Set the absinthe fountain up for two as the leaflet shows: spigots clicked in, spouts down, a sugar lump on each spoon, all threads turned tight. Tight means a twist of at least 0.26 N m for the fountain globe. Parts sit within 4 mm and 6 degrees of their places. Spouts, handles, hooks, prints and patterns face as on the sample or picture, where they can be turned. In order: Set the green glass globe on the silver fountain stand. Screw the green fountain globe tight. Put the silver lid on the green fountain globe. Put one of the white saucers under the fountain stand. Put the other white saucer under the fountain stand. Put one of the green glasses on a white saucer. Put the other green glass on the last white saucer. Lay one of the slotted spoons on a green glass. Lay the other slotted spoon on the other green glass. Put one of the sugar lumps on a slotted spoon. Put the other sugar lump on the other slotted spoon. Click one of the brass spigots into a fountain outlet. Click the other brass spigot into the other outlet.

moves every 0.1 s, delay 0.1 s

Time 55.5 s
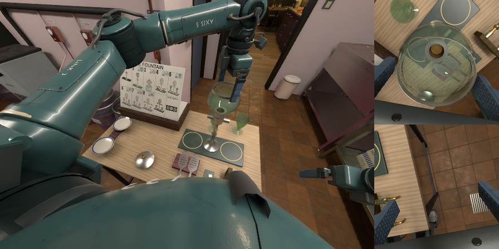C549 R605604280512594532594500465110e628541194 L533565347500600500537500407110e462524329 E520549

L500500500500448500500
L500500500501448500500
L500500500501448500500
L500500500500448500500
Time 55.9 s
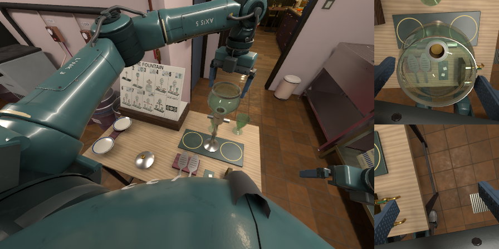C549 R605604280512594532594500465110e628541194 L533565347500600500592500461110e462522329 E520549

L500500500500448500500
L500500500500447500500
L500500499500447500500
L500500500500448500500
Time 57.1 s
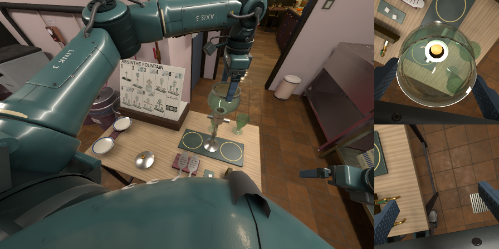C549 R605604280512594532594500465110e628541194 L533565347500600500503500600099e461518328 E520549

L500500500500518500500
L500500500500533500500
L500501500500545500500
L500501500500551500500
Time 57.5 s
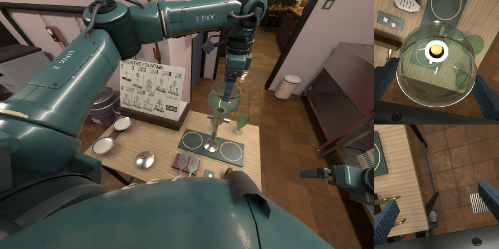C549 R605604280512594532594500465110e628541194 L533565347500600500530500595099e461519328 E520549

L500501500500552500500
L500501500500552500500
L500501500500552500500
L500501500500552500500
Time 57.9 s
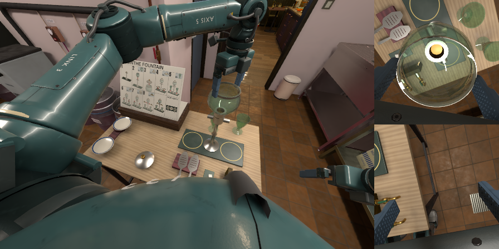C549 R605604280512594532594500465110e628541194 L533565347500600500593500538099e461521329 E520549

L500501500500552500500
L500501500500552500500
L500501500500552501500
L500501500500553501500
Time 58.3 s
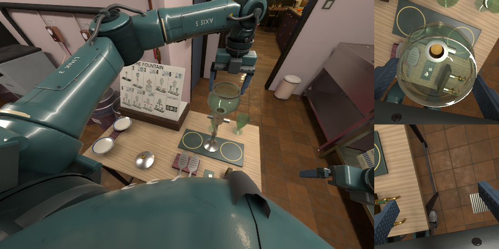C549 R605604280512594532594500465110e628541194 L533565347500600500592500461099e461523329 E520549

L500500500500553501500
L500500500500552501500
L500500500500552501500
L500500500500552500500
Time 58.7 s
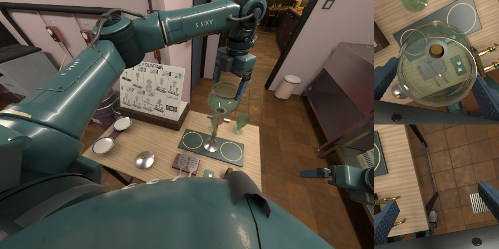C549 R605604280512594532594500465110e628541194 L533565347500600500545500411099e462524329 E520549

L500500500500552500500
L500500500500552500500
L500500500500552500500
L500500500500552500500
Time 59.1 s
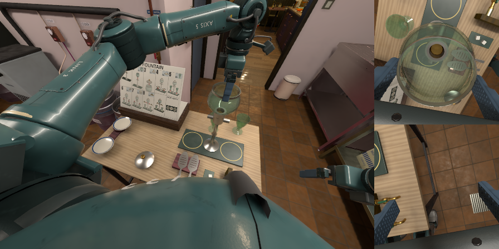C549 R605604280512594532594500465110e628541194 L533566347500600500468500405099e462525329 E520549

L500500500500552500500
L500500500500552500500
L500500500500553501500
L500500500500553501500
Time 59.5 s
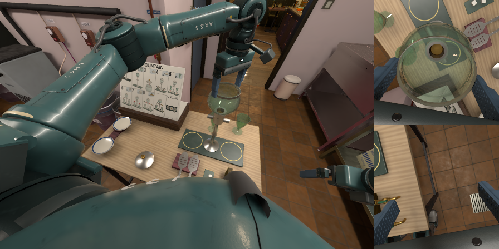C549 R605604280512594532594500465110e628541194 L533566347500600500406500466099e462527330 E520549

L500500500500552501500
L500500500500552501500
L500500500500552501500
L500500500500552501500
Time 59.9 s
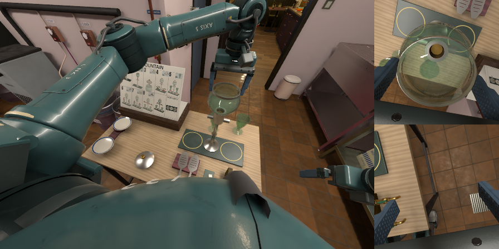C549 R605604280512594532594500465110e628541194 L533566347501600500406501534099e462527330 E520549

L500500500500550501500
L500500500500541501500
L500500500500529500500
L500500500500515500500
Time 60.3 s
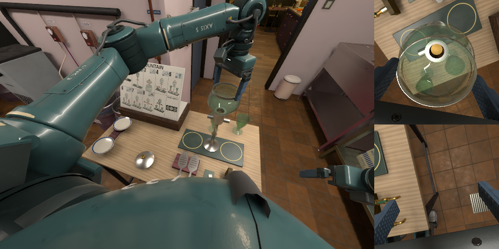C549 R605604280512594532594500465110e628541194 L533566347500600500457500590099e462528330 E520549

L500500500500505500500
hold
hold
L500500500500500500511
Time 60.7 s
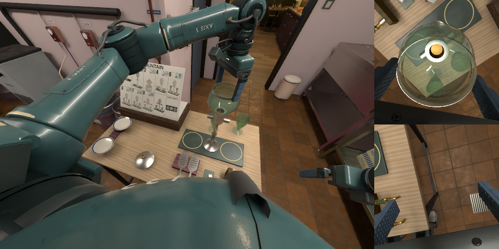C549 R605604280512594532594500465110e628541194 L533566347500600500465500594099e462528330 E520549

hold
hold
hold
L500501500500495500500
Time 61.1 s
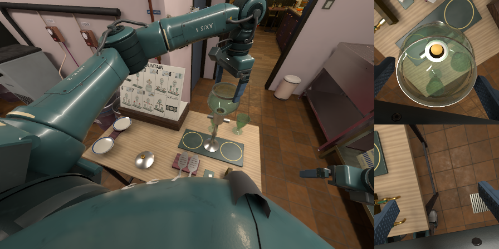C549 R605604280512594532594500465110e628541194 L533566347500600500465500594110e462528330 E520549

L500500500500488500500
L499500500500476500500
L499500500500461500500
L500500499500451500500
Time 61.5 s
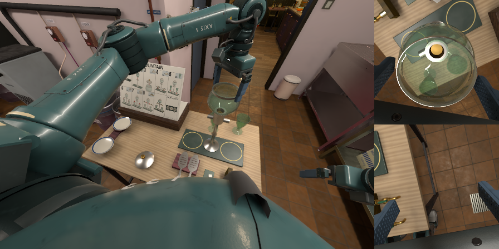C549 R605604280512594532594500465110e628541194 L533566347500600500441500581110e462528330 E520549

L500500499500448500500
L500500500500447500500
L500500501500447500500
L500500500500448500500
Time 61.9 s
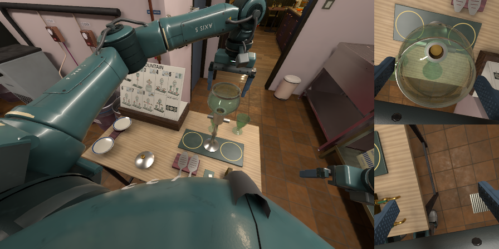C549 R605604280512594532594500465110e628541194 L533566347500600500401500515110e462528330 E520549

L500500500501448500500
L500500500501447500500
L500500500500447500500
L500500500500448500500e500494499
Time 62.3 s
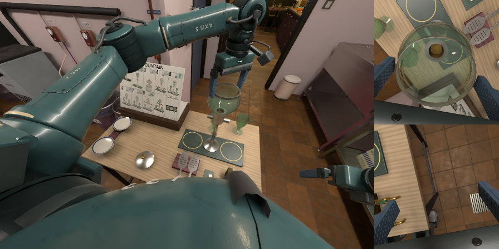C549 R605604280512594532594500465110e628541194 L533566347500600500415500448110e462527330 E520549

L500500500500448500500
L500499500500448500500
L500500500500447500500
L501500500500447499500
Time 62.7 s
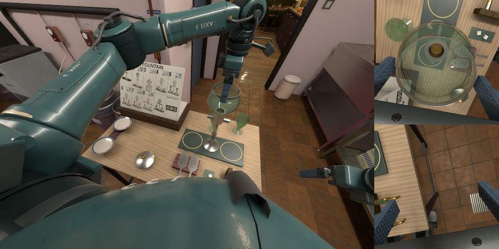C549 R605604280512594532594500465110e628541194 L533566347500600500487500401110e462525329 E520549

L500500500501448499500
L499500500500448500500
L500500500500448500500
L501500500500447500500
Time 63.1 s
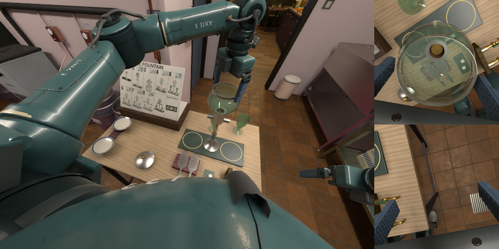C549 R605604280512594532594500465110e628541194 L533566347500600500554500416110e461524329 E520549

L500500500500447500500
L500500500500448500500
L500500500500448500500
L500500500500448500500
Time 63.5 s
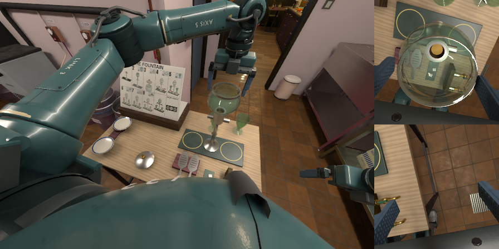C549 R605604280512594532594500465110e628541194 L533566347500600500598500479110e461523329 E520549

L500500500500447500500
L500500500500447500500
L500500500500448500500
L500500500500448500500
